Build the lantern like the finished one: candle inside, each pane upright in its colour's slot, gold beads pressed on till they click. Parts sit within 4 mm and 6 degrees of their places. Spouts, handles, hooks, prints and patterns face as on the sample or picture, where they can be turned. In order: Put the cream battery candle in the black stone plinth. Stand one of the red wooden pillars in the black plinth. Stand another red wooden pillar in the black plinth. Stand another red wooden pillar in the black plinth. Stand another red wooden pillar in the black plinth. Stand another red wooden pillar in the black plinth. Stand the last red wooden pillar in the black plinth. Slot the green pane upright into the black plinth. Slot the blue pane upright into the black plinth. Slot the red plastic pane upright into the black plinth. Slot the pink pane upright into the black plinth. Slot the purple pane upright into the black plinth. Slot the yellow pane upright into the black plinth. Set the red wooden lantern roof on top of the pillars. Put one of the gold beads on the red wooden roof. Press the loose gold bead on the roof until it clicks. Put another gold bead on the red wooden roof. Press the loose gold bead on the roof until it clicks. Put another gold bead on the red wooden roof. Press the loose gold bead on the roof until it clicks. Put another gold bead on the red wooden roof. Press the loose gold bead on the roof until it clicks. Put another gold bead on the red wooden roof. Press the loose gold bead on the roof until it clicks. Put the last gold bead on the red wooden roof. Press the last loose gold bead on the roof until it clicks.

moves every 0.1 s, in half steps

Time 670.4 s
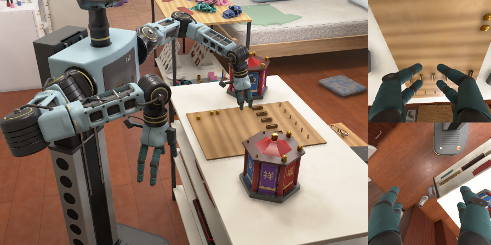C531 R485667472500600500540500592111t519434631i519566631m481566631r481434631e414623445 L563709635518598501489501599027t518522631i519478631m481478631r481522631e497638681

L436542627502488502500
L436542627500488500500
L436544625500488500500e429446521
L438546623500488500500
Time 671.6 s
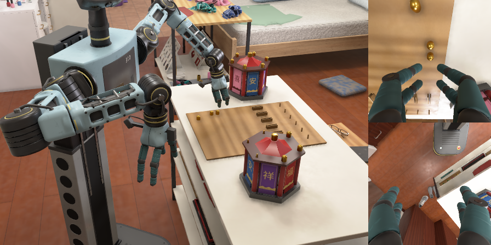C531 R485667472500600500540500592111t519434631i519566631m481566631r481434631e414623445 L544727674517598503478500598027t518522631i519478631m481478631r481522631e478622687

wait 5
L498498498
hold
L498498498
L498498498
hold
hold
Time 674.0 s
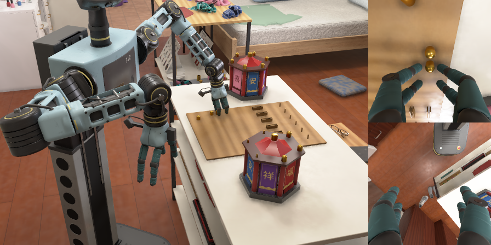C531 R485667472500600500540500592111t519434631i519566631m481566631r481434631e414623445 L544738674517598504478500598027t518522631i519478631m481478631r481522631e484628686

L498500500
Lt500494500i500505500
Lt500494500i500505500m500505500r500495500
Lt500494500i500505500m500505500r500495500
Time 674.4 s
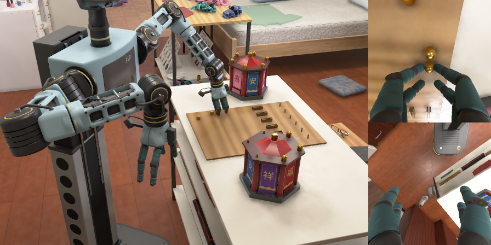C531 R485667472500600500540500592111t519434631i519566631m481566631r481434631e414623445 L544738674517598504478500598015t518515632i519483631m481484631r481516631e484628686

Lt500499500i500501500m500505500
Lm500505500r500495500
Lm500505500r500495500
L500500500m500505500
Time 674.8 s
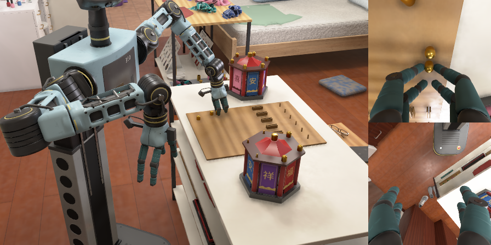C531 R485667472500600500540500592111t519434631i519566631m481566631r481434631e414623445 L544738674517598504478500598016t518515632i519483632m481489631r481512631e484628686

Lm500505500r500495500
Lm500505500r500495500
Lm500505500r500495500
Lt500495498i500506498m500504498r500496498
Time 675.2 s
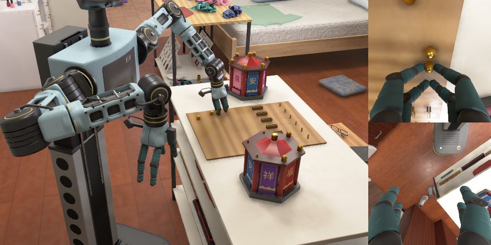C531 R485667472500600500540500592111t519434631i519566631m481566631r481434631e414623445 L544738674517598504478500598016t518515632i519483632m481493632r481507631e484628686

Lt500489495i500516494m500512493r500488493
Lt500484493i500524489m500520488r500480488
Lt500484493i500526488m500521487r500479487
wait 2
L498494500
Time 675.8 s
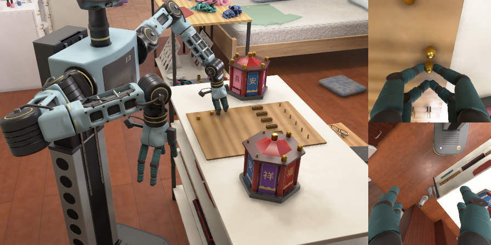C531 R485667472500600500540500592111t519434631i519566631m481566631r481434631e414623445 L544738674517598504478500598012t518512631i519485631m481495630r481505630e484628686

L498474498500504500500
L498450490500512500500
L500426466500522500500
L505414440500534500500
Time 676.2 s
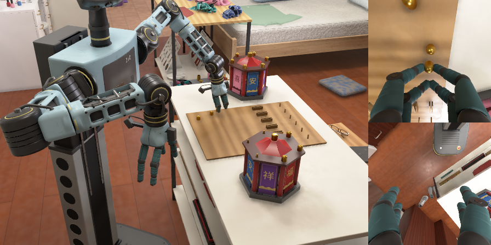C531 R485667473500600500540500592111t519434631i519566631m481566631r481434631e414623445 L544732672517598503483500599012t518512631i519485631m481495630r481505630e482625686

L510414409500542500500
L511424387500546500500e494502502
L512438373500546500500
L514450367500548500500
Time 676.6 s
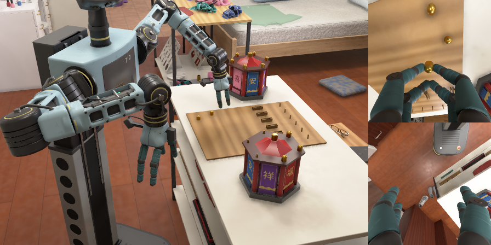C531 R485667472500600500540500592111t519434631i519566631m481566631r481434631e414623445 L546720656518598499507499600012t518512631i519485631m481495630r481505630e480624687

L516456363500548500500
L515460361498548500500
L515460359498548500500
L515460361498548500500
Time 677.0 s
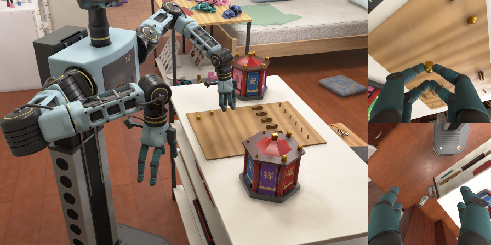C531 R485667472500600500540500592111t519434631i519566631m481566631r481434631e414622445 L549714637517598496529499596012t518512631i519485631m481495630r481505630e488630685

L513460359500548500500
L513462361500548500500
L513462361500546500500
L515462361498546500500
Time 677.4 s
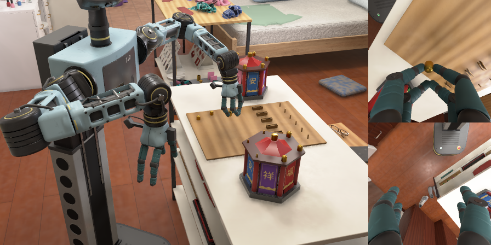C531 R485667472500600500540500592111t519434631i519566631m481566631r481434631e414623445 L552708612514599491556499583012t518512631i519485631m481495630r481505630e500640679

L515462361498548500500
L515460359498548500500
L513460359500548500500
L513462359500548498500e579528390
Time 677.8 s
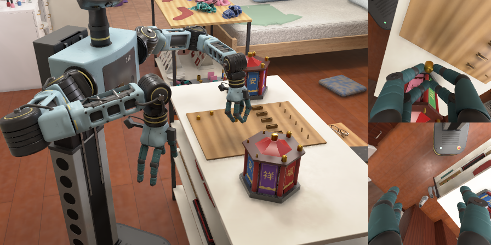C531 R485667472500600500540500592111t519434631i519566631m481566631r481434631e414623445 L555702590511599488575500566012t518512631i519485631m481495630r481505630e514649665

L513462361500548498500e571518387
L513462361498546498500
L513460361498546500500
L513460361498546500500
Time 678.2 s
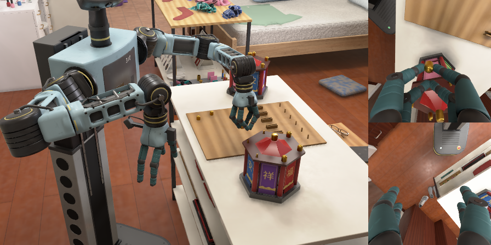C531 R485667472500600500540500592111t519434631i519566631m481566631r481434631e414623445 L557696568507599485590500544012t518512631i519485631m481495630r481505630e525652646

L515462361498548498500
L515464361498548498500
L514466363498546498500
L514468367498544498500
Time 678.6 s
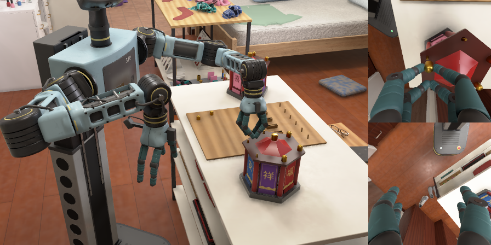C531 R485667472500600500540500592111t519434631i519566631m481566631r481434631e414623445 L560690545503599484598501519012t518512631i519485631m481495630r481505630e530650624

L511478383498532498500i500525487
L510488405500520498500
L507498436
L506506462498502498500
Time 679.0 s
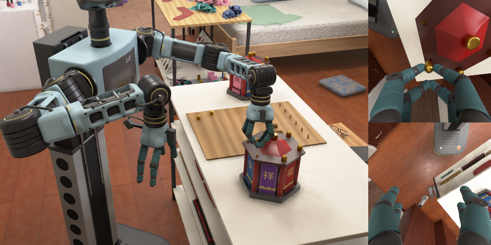C531 R485667472500600500540500592111t519434631i519566631m481566631r481434631e414623445 L562688528500599484600501504012t518512631i519485631m481495630r481505630e529646606

L503510484
L502510496
hold
hold
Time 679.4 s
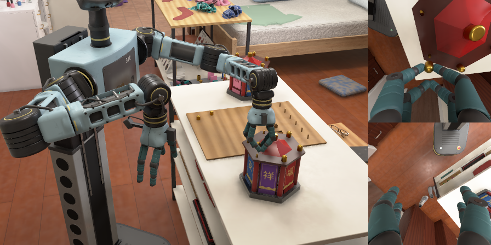C531 R485667472500600500540500592111t519434631i519566631m481566631r481434631e414623445 L562689526501599483600500504012t518512631i519485631m481495630r481505630e529646604

hold
L498500502
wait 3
L498498504
L498498506
hold
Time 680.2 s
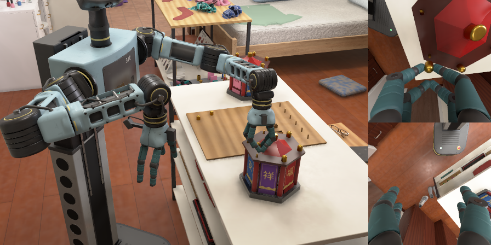C531 R485667472500600500540500592111t519434631i519566631m481566631r481434631e414623445 L562689526501599483600500505012t518512631i519485631m481495630r481505630e529646604

hold
hold
L498500504
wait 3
L500502504
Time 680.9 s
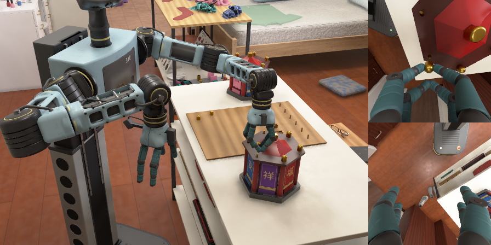C531 R485667472500600500540500592111t519434631i519566631m481566631r481434631e414623445 L562689526501599483600500505012t518512631i519485631m481495630r481505630e529646604

L500508504
L500512506
L500514504
L498514504
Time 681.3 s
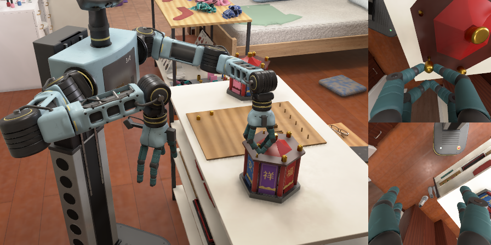C531 R485667472500600500540500592111t519434631i519566631m481566631r481434631e414623445 L563691526501599483600500505012t518512631i519485631m481495630r481505630e529647605

L498514504
L498514504t501486494i500526487
L498514504
L498514502
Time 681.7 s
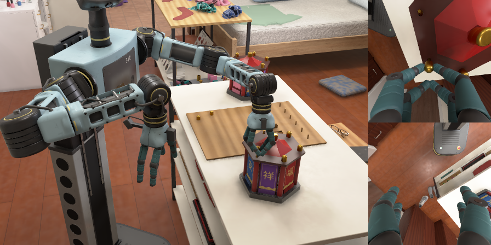C531 R485667472500600500540500592111t519434631i519566631m481566631r481434631e414623445 L562694527501599483600500505012t519513631i519485631m481495630r481505630e529648605

L498514502
L498514502
L498514504
L498514504
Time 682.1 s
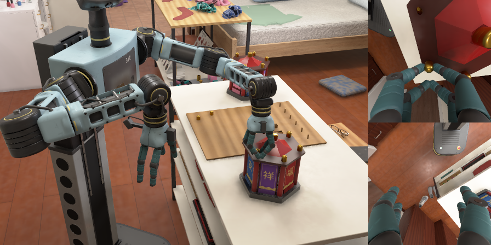C531 R485667472500600500540500592111t519434631i519566631m481566631r481434631e414623445 L562696526501599483600500505012t519513631i519485631m481495630r481505630e528649605

L498512504
hold
hold
hold
hold
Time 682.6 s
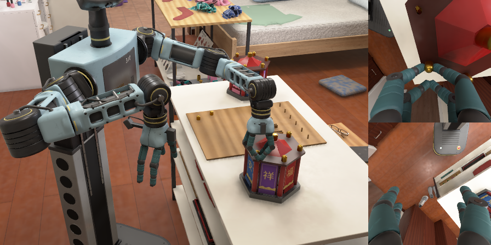C531 R485667472500600500540500592111t519434631i519566631m481566631r481434631e414623445 L562698527501599483600500505012t519513631i519485631m481495630r481505630e528650605

Lt499489496i500520491m500516492r500485492
L500496502t500496499i500507498m500505498r500495498
L500494502t500501500i500499500m500499500r500501500
L498488502t500503500i500497500m500497500r500503500
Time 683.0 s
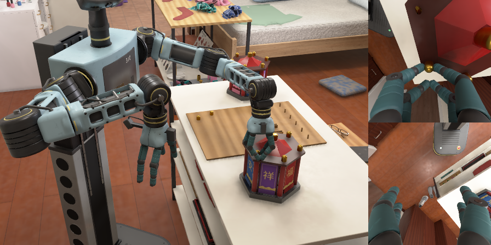C531 R485667472500600500540500592111t519434631i519566631m481566631r481434631e414623445 L563697527501599483600500505015t519514631i519483632m481493631r481507630e528650605

L498482502t500505500i500495500m500495500r500505500
L498474504t500507499i500494499m500489500r500510500
L498470504t500504500i500496500r500510501
L498470504t500501500i500501500
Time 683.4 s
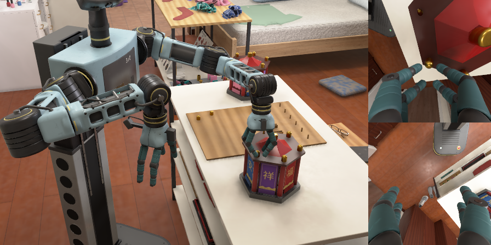C531 R485667472500600500540500592111t519434631i519566631m481566631r481434631e414623445 L562694527501599483600500505026t519520631i519478631m481484631r481516631e529648605

L498478502m500496500
Lr500502500
hold
Lm500499500r500501500
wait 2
L498500504t500495500i500505500m500504500r500495500
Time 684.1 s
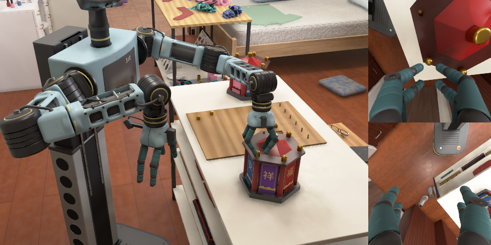C531 R485667472500600500540500592111t519434631i519566631m481566631r481434631e414623445 L562692526501599483600500505022t519519631i519481631m481481631r481519631e529647605

L496502502
L496504502i500506500
Lt500495500i500506500m500504500r500495500
L498504504t500495500i500505500m500504500r500495500
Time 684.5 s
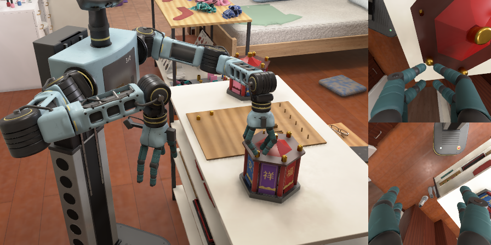C531 R485667472500600500540500592111t519434631i519566631m481566631r481434631e414623445 L562692526501599483600500505011t519514631i519487631m481485631r481514631e529647605

L498504504i500506500r500495500
L498504504t500495500i500506500m500504501r500495500
L498504502t500495500i500506500m500504501r500495500
L500508502t500495500i500505500m500504500r500495500
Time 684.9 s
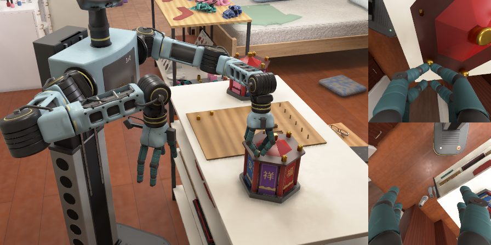C531 R485667472500600500540500592111t519434631i519566631m481566631r481434631e414623445 L562693527501599483600500505000t519508631i519493631m481489631r481508631e529648605

L500514502t500496500m500505500
L500520502t500496498i500508496m500507497r500494497
L500526502t500494497i500511495m500509496r500492496
L500530502
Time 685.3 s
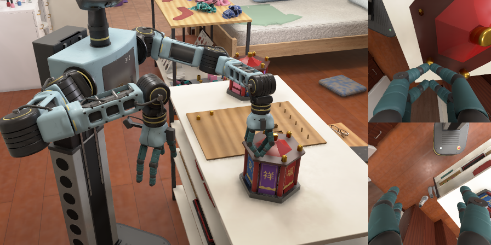C531 R484667472500600500540500592111t519434631i519566631m481566631r481434631e414623445 L562694526501599483600500505000t519508632i519493632m481493631r481505631e528648604

L502532502
hold
L502530502
hold
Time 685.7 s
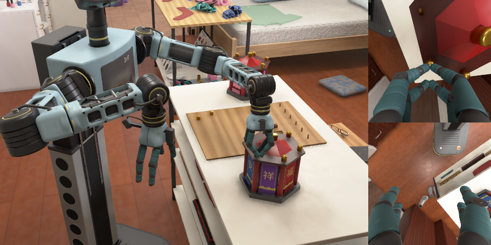C531 R484667472500600500540500592111t519434631i519566631m481566631r481434631e414623445 L562694526502599484600499504000t519508631i519493631m481493631r481505631e528648604

L502530502
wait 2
L502506502t500494498i500508497m500505497r500495497
L500480506496502502500t500502499i500499499m500497499r500504499
L492458532496512502500t500510500i500489500m500488500r500513500
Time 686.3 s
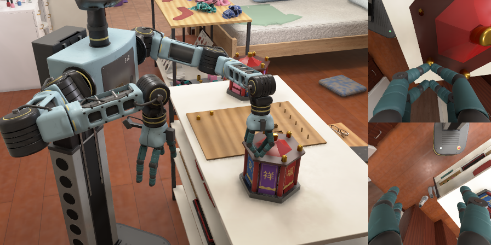C531 R484667472500600500540500592111t519434631i519566631m481566631r481434631e414623445 L562694526501599484600500504000t519508631i519493631m481492630r481506630e528648604

L477444567494524500500t500514500i500485500m500486501r500516501
L461456604496536500500r500514501
L450482629496540500500
L448510639498542502500
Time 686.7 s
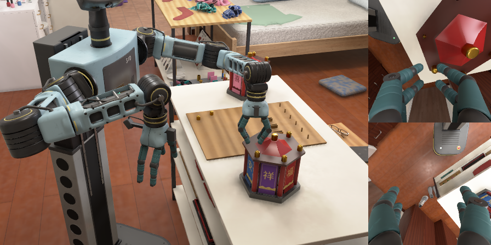C531 R484667472500600500540500592111t519434631i519566631m481566631r481434631e414623445 L558688539499598482599499489026t519521631i519479631m481480631r481521631e531648619

L450528638498544502500m500498500
L450536638498544502500
L448538639498544502500
L447540641500544502500
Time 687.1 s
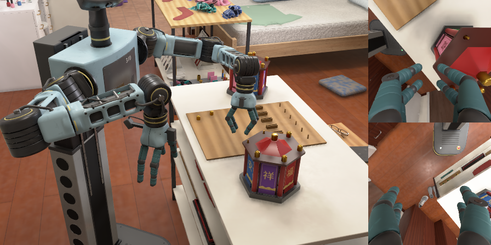C531 R485667472500600500540500592111t519434631i519566631m481566631r481434631e414623445 L550693560495598481594499466028t519522631i519478631m481478631r481522631e527651642

L447540641500544504500
L449540641500544504500
L448540639498544504500
L448540639498544504500
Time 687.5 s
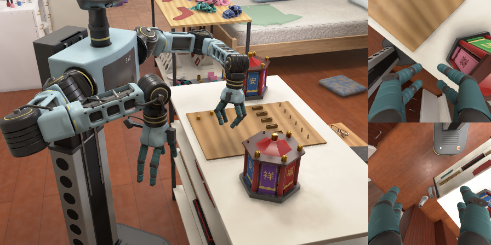C531 R485667472500600500540500592111t519434631i519566631m481566631r481434631e414623445 L542699582489598482584499445028t519522631i519478631m481478631r481522631e517650662

L448540639498544504500
L448540639500542502500
L448538639500542502500
L448538639500542502500
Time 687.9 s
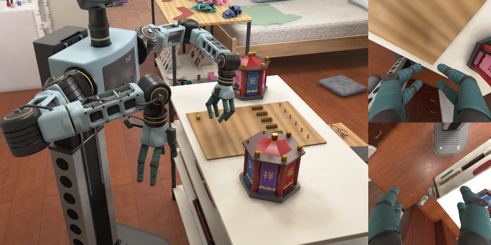C531 R485667472500600500540500592111t519434631i519566631m481566631r481434631e414623445 L534705604484597484569499427028t519522631i519478631m481478631r481522631e503642677

L448538637500544504500
L448540637500544504500
L448540637500544504500
L448540637500542502500
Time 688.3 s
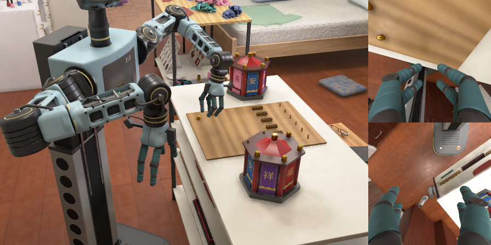C531 R485667472500600500540500592111t519434631i519566631m481566631r481434631e414623445 L526712625479597488550500413028t519522631i519478631m481478631r481522631e489631684

L448540635500542502500
L450542632500542502500e444456511
L452544628500540502500
L459544612500530502500
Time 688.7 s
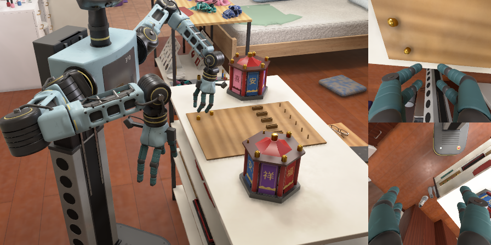C531 R485667472500600500540500592111t519434631i519566631m481566631r481434631e414623445 L519719646476597492529499404028t519522631i519478631m481478631r481522631e479623687

L464542590
L475536561
L484528537
L491520518
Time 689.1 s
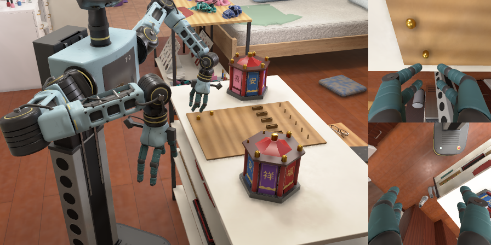C531 R485667472500600500540500592111t519434631i519566631m481566631r481434631e414622445 L514725658475597494522499402028t519522631i519478631m481478631r481522631e477620687

L496512508
L498506502
hold
hold
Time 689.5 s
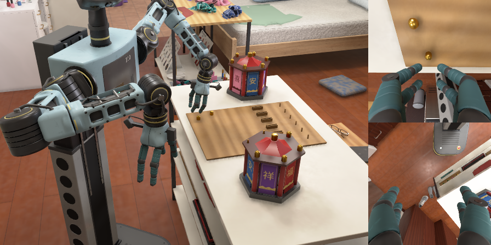C531 R485667472500600500540500592111t519434631i519566631m481566631r481434631e414622445 L514727659475597494522500402028t519522631i519478631m481478631r481522631e478621687

hold
hold
L498500498
L498500496
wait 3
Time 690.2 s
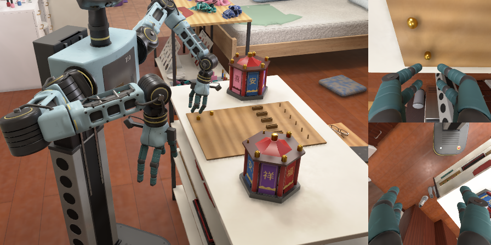C531 R485667472500600500540500592111t519434631i519566631m481566631r481434631e414622445 L514727659475597494522500402028t519522631i519478631m481478631r481522631e478621687

hold
L494520504
L492542506
L492554506
L496552506
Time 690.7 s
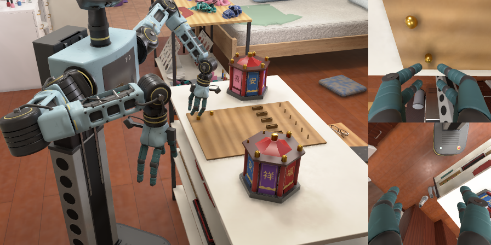C531 R485667472500600500540500592111t519434631i519566631m481566631r481434631e414622445 L513731659475597494522500402028t519522631i519478631m481478631r481522631e480623687

L496540502
L496528502
L498514500
hold
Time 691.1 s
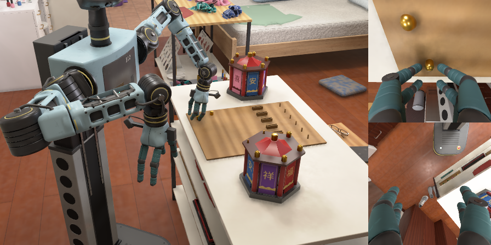C531 R485667472500600500540500592111t519434631i519566631m481566631r481434631e414622445 L513737660475597494522500402028t519522631i519478631m481478631r481522631e483626686

hold
L498500500
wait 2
L498500500t500496500i500505500m500505500r500495500
L498502502
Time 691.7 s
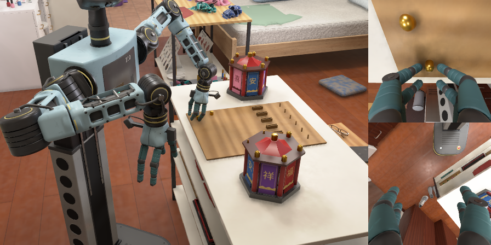C531 R485667472500600500540500592111t519434631i519566631m481566631r481434631e414622445 L513738660475597494522500402025t519520631i519480631m481479631r481521631e483626686

Lt500496500i500505500m500505500
Lt500496500i500505500m500505500r500495500
Lt500496500i500505500m500505500r500495500
Lt500496500i500505500m500505500r500495500
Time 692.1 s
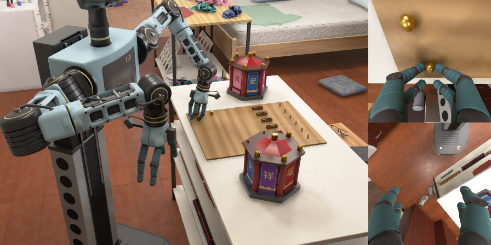C531 R485667472500600500540500592111t519434631i519566631m481566631r481434631e414622445 L513738660475597494522500402016t519517631i519484631m481484631r481516631e483626686

Lt500501500i500501500m500505500r500495500
Lt500501500m500505500r500495500
Li500500499m500505500r500495500
Lm500505500r500495500
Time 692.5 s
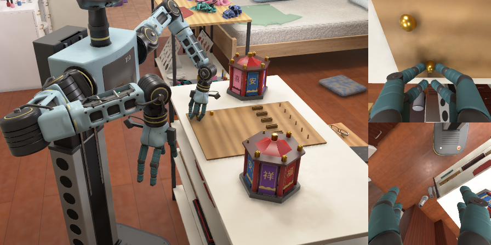C531 R485667472500600500540500592111t519434631i519566631m481566631r481434631e414622445 L513738660475597494522500402017t519517631i519484631m481491631r481510631e483626686

Lm500505500r500495500
Lm500505500r500495500
Lt500494498i500509497m500508496r500493496
Lt500487495i500519492m500517490r500484491
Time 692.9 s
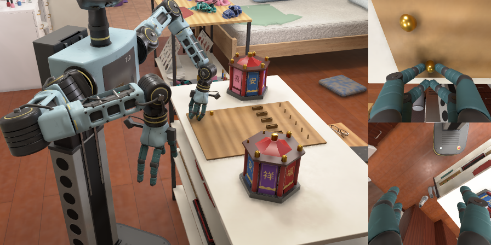C531 R485667472500600500540500592111t519434631i519566631m481566631r481434631e414622445 L513738660475597494522500402014t519516631i519486631m481494631r481506631e483626686

Lt500483493i500525488m500523485r500478486
hold
Lm500521487
L500494498
L500476494
